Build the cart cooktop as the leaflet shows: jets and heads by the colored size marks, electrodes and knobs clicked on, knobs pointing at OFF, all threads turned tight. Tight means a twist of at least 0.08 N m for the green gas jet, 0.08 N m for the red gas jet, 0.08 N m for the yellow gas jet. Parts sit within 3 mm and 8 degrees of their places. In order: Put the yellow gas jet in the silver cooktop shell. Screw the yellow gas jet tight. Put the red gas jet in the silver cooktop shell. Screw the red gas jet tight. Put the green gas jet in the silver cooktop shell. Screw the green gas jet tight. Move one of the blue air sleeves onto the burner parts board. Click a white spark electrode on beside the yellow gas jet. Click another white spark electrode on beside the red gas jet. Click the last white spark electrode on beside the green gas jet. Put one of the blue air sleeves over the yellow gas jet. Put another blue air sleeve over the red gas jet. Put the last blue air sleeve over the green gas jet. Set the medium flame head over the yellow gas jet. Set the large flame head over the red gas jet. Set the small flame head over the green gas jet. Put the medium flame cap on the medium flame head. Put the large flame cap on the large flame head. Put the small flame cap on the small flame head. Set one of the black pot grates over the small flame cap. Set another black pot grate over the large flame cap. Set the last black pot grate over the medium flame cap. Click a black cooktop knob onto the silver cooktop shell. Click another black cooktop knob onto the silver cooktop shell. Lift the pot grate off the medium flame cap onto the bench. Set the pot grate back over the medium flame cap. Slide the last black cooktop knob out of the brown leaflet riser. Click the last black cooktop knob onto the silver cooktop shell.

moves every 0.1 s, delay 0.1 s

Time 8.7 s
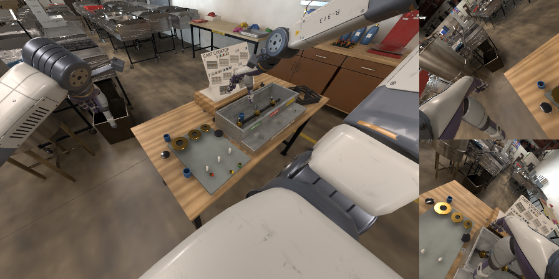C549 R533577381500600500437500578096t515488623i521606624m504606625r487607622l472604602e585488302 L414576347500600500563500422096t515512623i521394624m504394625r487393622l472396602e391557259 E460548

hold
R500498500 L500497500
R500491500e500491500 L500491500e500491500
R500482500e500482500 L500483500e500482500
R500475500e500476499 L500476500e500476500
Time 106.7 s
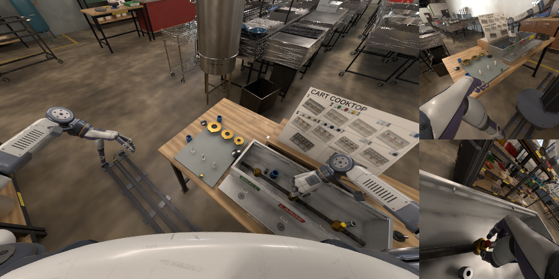C552 R600665298499600501407500464016t515526625i515568626m507544571r490541562l478540556e632589234 L403628331523587456411500454096t515512623i521394624m504394625r487393622l472396602e366578264 E500552

R500499500500446499500r500500502
R500500500500446499500m500500502r500500502l500500502e492506531
R499500501500446499500r500500502e497495532
R500499501499447499500r500500502l501500501e501485531
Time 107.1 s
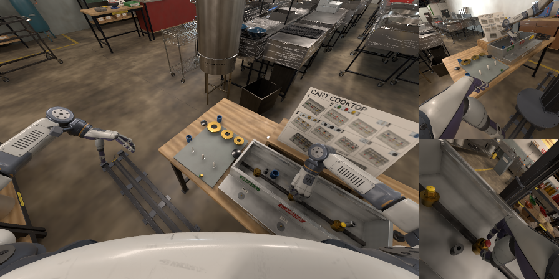C552 R600665299499600501449500414015t515526625i515567626m507544573r490541564l478540558e628594247 L403628331523587456411500454096t515512623i521394624m504394625r487393622l472396602e366578264 E500552

R501499500499449499500t500506500i501493500m499500501l501499501e502482529
R500500499499457500500e503483520
R500501499500468500500i501493500
R500501500500482500500i500497499
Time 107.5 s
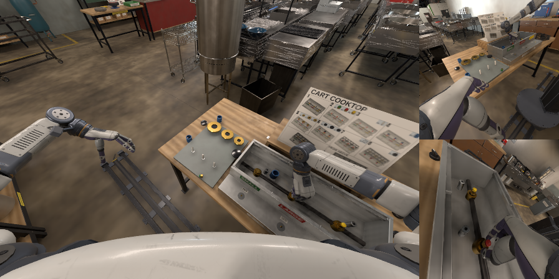C552 R600665298500600500523500403008t515531625i516563626m506544574r490540566l479539560e629587258 L403628331523587456411500454096t515512623i521394624m504394625r487393622l472396602e366578264 E500552

R500501500t500506498i501491497m500500499r500500499l500500499
R500501500500499500500t501512496i502486495m500500497r500500497l501500497
R500500500500503500500t500509497i501489497
R500500500500521500500t501510497i502488496m500500497r500500497l501501497
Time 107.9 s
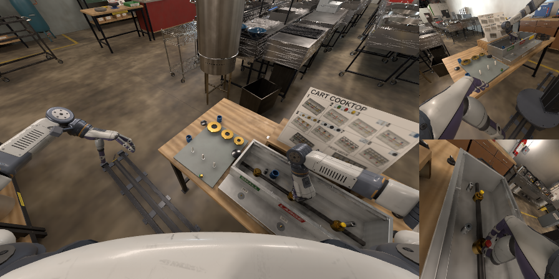C552 R600665298500600500533500406004t515533624i516560625m506544572r490540564l479539558e629587260 L403628331523587456411500454096t515512623i521394624m504394625r487393622l472396602e366578264 E500552

R500500500500541500500i502488496m500500497r500500497l501500497
R500500501500551500500m500500497e506493490
R500500501500553500500t501512496i502487495m500500497r500500497l500500498
R500500501500553501500t501514495i502485494m500500497r500501497l500500498
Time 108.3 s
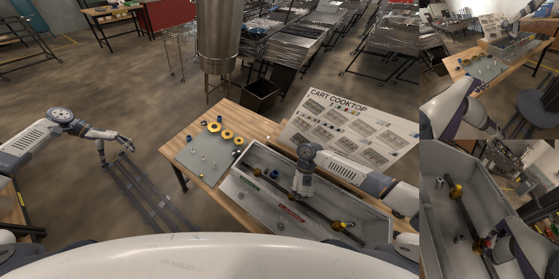C552 R600665298500600500486500401005t515533624i516560625m506544569r490540561l479539555e630586257 L403628331523587456411500454096t515512623i521394624m504394625r487393622l472396602e366578264 E500552

R500500500500553501500t502516494i503482493m500500497l500501498
R501500500500553500500t502520493i503480492m500500497r500501497l500501498
R500500500500553500500t503524490i504475489m500500497
R500500500500553500500t504526489i505473487m500500497r500501498l500501499
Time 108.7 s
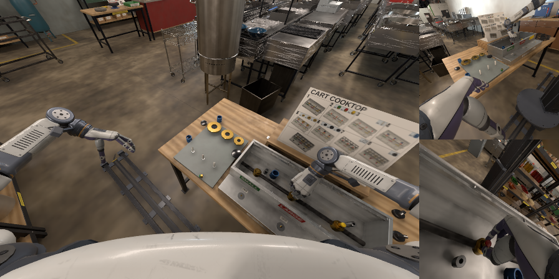C552 R600665298500600499417500445004t515533624i516559625m506544565r490541558l479540552e634580249 L403628331523587456411500454096t515512623i521394624m504394625r487393622l472396602e366578264 E500552

R500499500501551501500t503520493i504479492
R501499500501544500500t501507498i500493498m500500501r500500501
R501499500500533500500t500499500i499502500l500499501
R500499499500518500500t501496500i496503499m500500502
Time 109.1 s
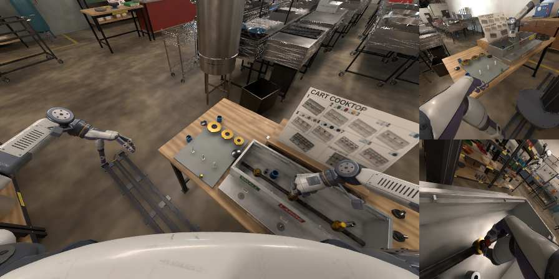C552 R600665299500600500400500503004t515533624i520559626m506544563r490542557l478541552e639568240 L403628331523587456411500454096t515512623i521394624m504394625r487393622l472396602e366578264 E500552

R500499500501503500500t500495500i498504499
R500500500501480500500
R500500500501460500500t500498500
R500501500500449500500i500502500m500500502r500499502l501500502
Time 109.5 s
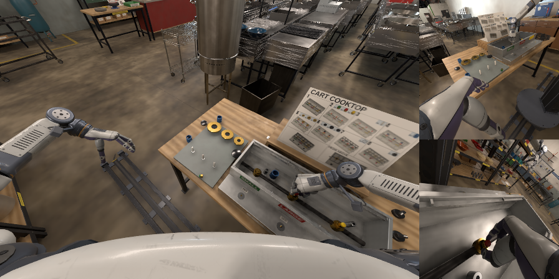C552 R600665299500600500400500501011t515528624i515564625m506544565r490541558l478540552e639566239 L403628331523587456411500454096t515512623i521394624m504394625r487393622l472396602e366578264 E500552

R500501500500446500500t500499500i500502500m500499505r500500503
R500500500500446500500i500502501m500500504r500500504l500500504
R500500500500445499500t500499501m500501504r500500502
R500500500499446499500t500499501m500501504r500500502l500500503
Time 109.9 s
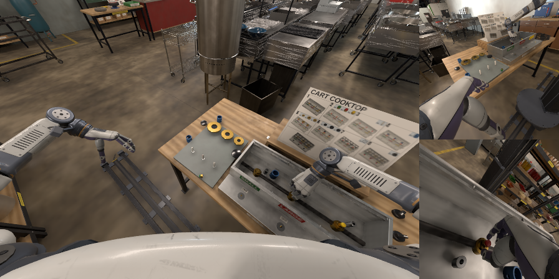C552 R600665298499600501426500433013t515527624i515567625m506543569r490541561l479540556e635580247 L403628331523587456411500454096t515512623i521394624m504394625r487393622l472396602e366578264 E500552

R499500500499446499500m500500502r500500502e488514525
R499500500500447499500m500500502l500500502
R500500500500447499500t500506500i500494500m500500502r500499503l500499502
R500500500500456499500
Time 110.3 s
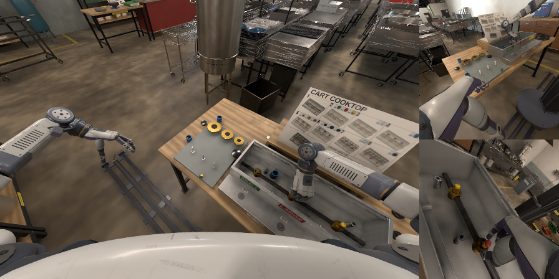C552 R600665298499600501492501400014t515527625i516567626m506544572r490541564l478539558e630587256 L403628331523587456411500454096t515512623i521394624m504394625r487393622l472396602e366578264 E500552

R499500500500466499500t500506500i500494500l501500501e499496511
R500501500500481499500t500503499i500495499
Rt501514496i502485495m500500498r500501499l501501499
Rt502522491i504477490m500500497r500500497l500500497
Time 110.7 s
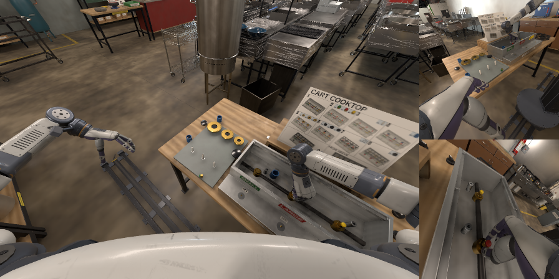C552 R600665299500600500532500405006t515532625i515562626m506544574r490540566l479539559e629586260 L403628331523587456411500454096t515512623i521394624m504394625r487393622l472396602e366578264 E500552

R500500500500503500500i504479491m500500497
R500500500500521500500t503521492i504479491m500500497r500500497l500500497
R500500500500540500500t503523492i504477491m500500497r500500497l501501498
R500500500499551500500t504525490i504475489m500500497l501501498
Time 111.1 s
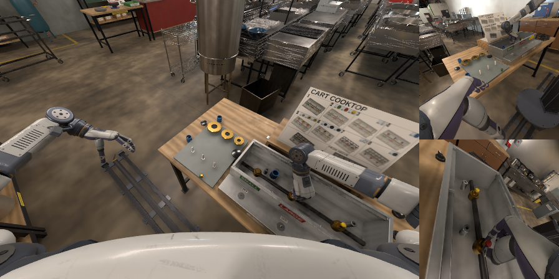C552 R600665299500600500522500402004t515534624i516560625m506544571r491540562l479539556e629586260 L403628331523587456411500454096t515512623i521394624m504394625r487393622l472396602e366578264 E500552

R500500500500553501500t504524491i503476490m500500497r500500497l500501498
R501500500500553501500t504521492i500479491m500500497l500500498
R500500500500553500500t503518494i503482493m500500497r499501497l500500498
R500500500500553500500t502515495i503485495m500500497l500501498
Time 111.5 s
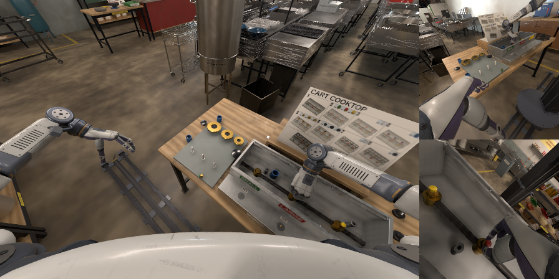C552 R600665299500600500443500418003t516534624i515560625m506544566r491540559l479540554e632583254 L403628331523587456411500454096t515512623i521394624m504394625r487393622l472396602e366578264 E500552

R500500500500553500500t501514495i502486495m500500497
R500500500500553501500t501512496i502488496m500501498r500501499l500501498
R500500500501551501500t500509497i501491497l500500499
R500499500501544500500t500503499i500497499m500500501l500499500
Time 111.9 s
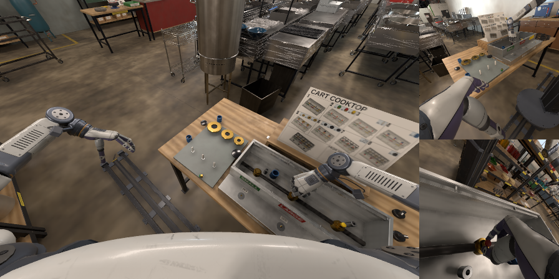C552 R600665299500600499402499479004t516533624i516560625m507545563r490541557l478541551e637574244 L403628331523587456411500454096t515512623i521394624m504394625r487393622l472396602e366578264 E500552

R500499500500533500500t500499500i500501500r500499501l500500501
R500499500500518500500t500497500i500503500
R500500500501507500500t501496500i500505500
Rt500494500i500506500m500499505r500500502l500500502
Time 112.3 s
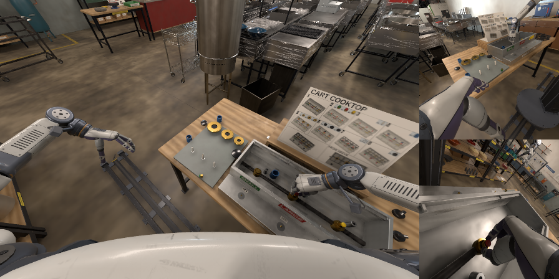C552 R600665299500600499402500519008t516531624i516563626m507545564r490540558l478541552e640564239 L403628331523587456411500454096t515512623i521394624m504394625r487393622l472396602e366578264 E500552

R500500499t499496500m500500504r500501505l501497503
R500500500500496500500i500502500m500500505l501498504
R500500500500479500500m500501504r500500503l500499502
R499500500500460500500r500500502l500500502
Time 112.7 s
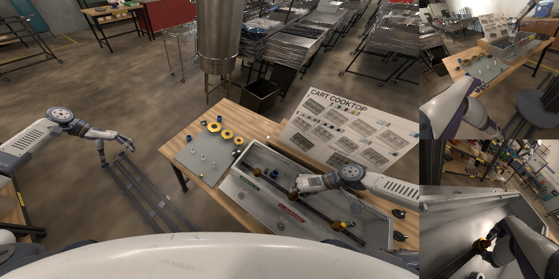C552 R600665299500600500401500515015t515526624i516568626m507544569r490541562l479539556e640563239 L403628331523587456411500454096t515512623i521394624m504394625r487393622l472396602e366578264 E500552

R500500500500449500500r500500502l500500502
R501500501500447500500m500500502l501499503e488534524
R501500501500446500500r500500502l501500502
R500500500500447499500l500500502
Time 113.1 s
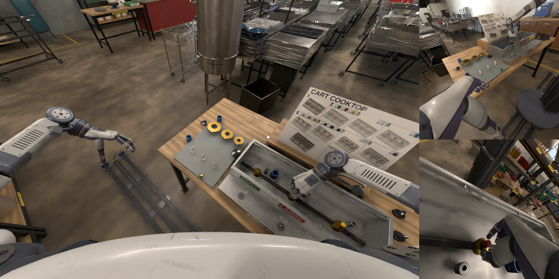C552 R600665298499600501410499455015t515526624i516568626m507545572r490541564l478539558e636576245 L403628331523587456411500454096t515512623i521394624m504394625r487393622l472396602e366578264 E500552

R499500500499446499500m500499501r500499501
R500500500499446499500r500499501
R500500501500447499500m499499501
R500500500500448499500t500504501i500495500
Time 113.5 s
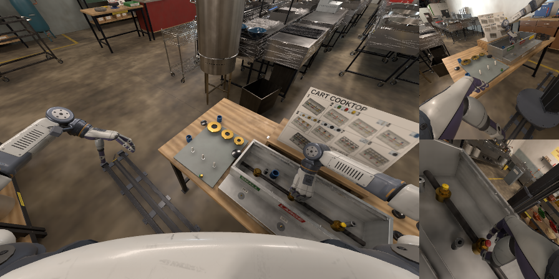C552 R600665298499600500474500403015t515526624i516568626m507544574r490540566l478539560e631585255 L403628331523587456411500454096t515512623i521394624m504394625r487393622l472396602e366578264 E500552

R500500500500456499500
R500500500500467499500t500504500i500495500e498497510
R500501500500481499500t500506500i500495500
Rt501510497i501491497m500500499r500500499l501500499e501494506
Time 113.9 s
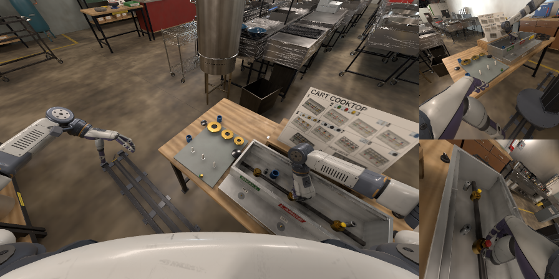C552 R600665299499600500526500404009t515530625i516563626m506543574r490540566l478539560e629587259 L403628331523587456411500454096t515512623i521394624m504394625r487393622l472396602e366578264 E500552

Rt502521493i503479492m501500497r500500497l501500497
R500500500500503500500t502523491i504477490
R500500500500521500500t502523491i504477490m500500497r500500497
R500500500500540500500t503524490i504476489m500500497r500500497l501501497
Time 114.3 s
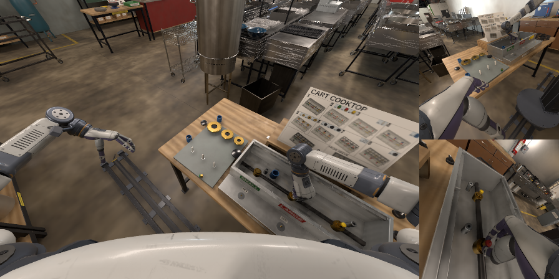C552 R600665299500600500531500405003t515534624i516560625m507543572r490540564l479539557e629585261 L403628331523587456411500454096t515512623i521394624m504394625r487393622l472396602e366578264 E500552

R501500500500551500500m500500497r500500497
R501500500500553501500t505523491m500500497r500500497
R500499500500553501500t505522491i503478490m500500497r500500497l500500498
R499499500500553500500t504521491i503479491m500500497l500500498
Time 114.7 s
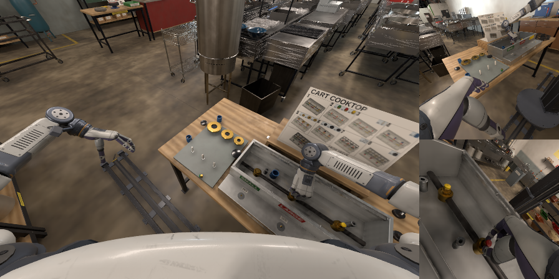C552 R600665299500600500459500409003t515534624i516560625m506544568r491540560l479540554e631583256 L403628331523587456411500454096t515512623i521394624m504394625r487393622l472396602e366577264 E500552

R499500500500553500500t503520492i503480492m500500497r500501497l500500498
R500500500500553501500i504481492m500500497l500501498
R500499500500552501500m500501498
R500499500500551500500t501515495i503485495
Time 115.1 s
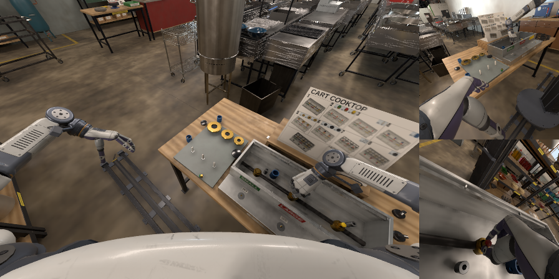C552 R600665299500600499408500462003t517534624i516560625m507544564r491541557l479540552e636576247 L403628331523587456411500454096t515512623i521394624m504394625r487393622l472396602e366578264 E500552

R500499500501543500500t501505499i500495499m500500501l500500501
R500499499501532500500t501499500i498501500r500500501l500499501
R500499499501518500500t501497500i499503500
R500499500500503500500t500495499i498504499
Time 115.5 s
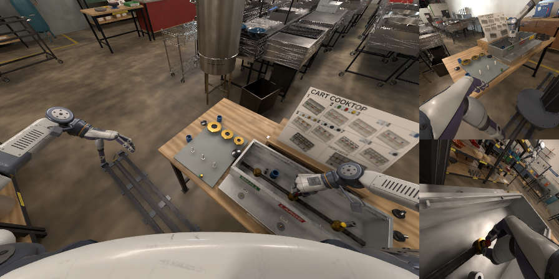C552 R600665299500600500401500516006t516532624i517562625m507544564r491541557l479540552e639564240 L403628331523587456411500454096t515512623i521394624m504394625r487393622l472396602e366578264 E500552

R499499500500480501500t500494500i499505500m500501503r500499502l500500503
R499500500501460501500t499495500i499505500m500500504r500499506
R500501500501449500500t499498501i500502501l500499503
R501501501500447499500m500498505l500500502
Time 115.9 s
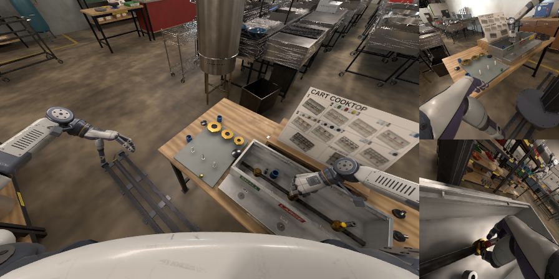C552 R600665299499600501402499482015t516526624i515567625m507544568r491540561l478540555e638569241 L403628331523587456411500454096t515512623i521394624m504394625r487393622l472396602e366578264 E500552

R501500500499446499500r499500502l500500502e487529526
R500500500499446499500m500499504r499500502
R500500500500446499500l500500502
R500500500500446499500
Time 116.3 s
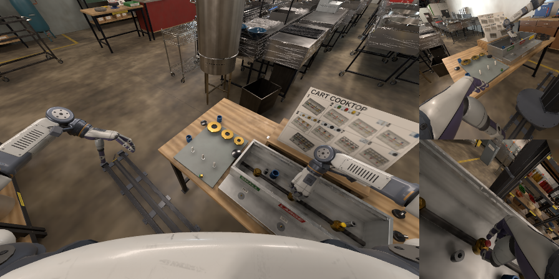C552 R600665298499600500440500420013t516526625i516567626m507542572r490539565l478540557e634581251 L403628331523587456411500454096t515512623i521394624m504394625r487393622l472396602e366578264 E500552

R500500500500446499500m500501501r500501501
R500500501500447499500t499506500i500493500m499501502l501500502
R500500501499456499500
R500500500499466499500
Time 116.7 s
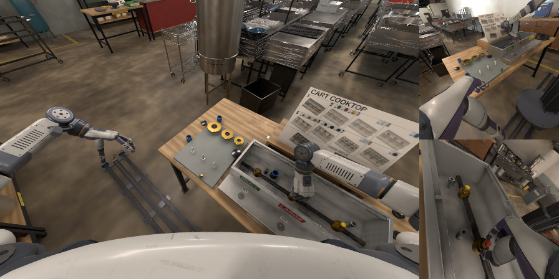C552 R600665299499600501510501400010t515529625i515564626m506543574r490540566l479539559e630586258 L403628331523587456411500454096t515512623i521394624m504394625r487393622l472396602e366578264 E500552

R500501500500481500500t500503499i500494498
R500501500500492500500t501509497i502488496m500500498r500500498l500500498
Rt501510497i502488496m501500497r500500497
R500500501500504500500t501511496i502487495l501500497
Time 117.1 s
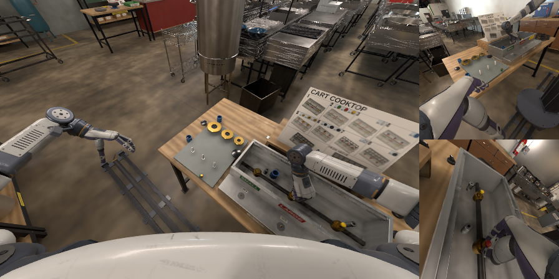C552 R600665299499600500533500406005t515532624i516560625m506543574r490540565l479540559e629587260 L403628331523587456411500454096t515512623i521394624m504394625r487393622l472396602e366578264 E500552

R500500501500521500500t502514495i503485494m500500497r500500497l501500497
R500500500500540500500m500500497r500500497
R500500500500551500500t502518493i503480492m500500497l500500498
R501500500500554500500t503525490i504473488m500500497r500500497l500500498
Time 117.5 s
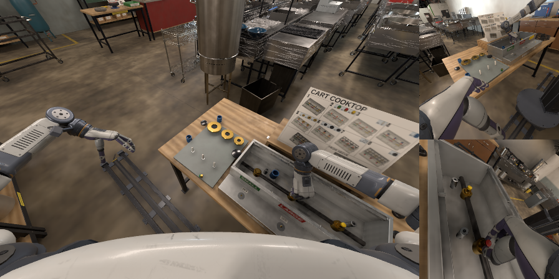C552 R600665298499600500496500400004t515533623i517560625m506543570r490540562l479540556e629587258 L403628331523587456411500454096t515512623i521394624m504394625r487393622l472396602e366578264 E500552

R501499500500553500500t504529487i505469485m500500497l500500498e511486483
R500499500500553500500t504529487m500500497r500501497l500501498
R500500500500553500500i506471485m500500497r500501497l500501498
R500500500500554501500t504525490i504474488m500500497l500501498
